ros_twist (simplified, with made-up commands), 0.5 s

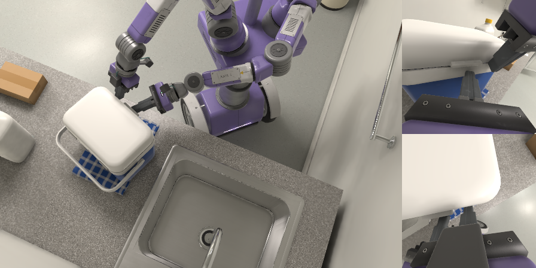R 162 -604 348, 15 -36 -92, -92 -40 1, 0. L 221 -567 324, -1 -97 -24, -100 1 0, 0. Camera 766 -605 1488, -30 17 -94, 37 93 5

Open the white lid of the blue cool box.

right_twist: {linear: {x: 0.001, y: -0.001, z: 0.000}, angular: {x: 0.00, y: 0.00, z: 0.00}}
right_gripper: {position: 0.000}
left_twist: {linear: {x: 0.001, y: -0.003, z: 0.048}, angular: {x: 0.00, y: 0.00, z: 0.00}}
left_gripper: {position: 0.000}
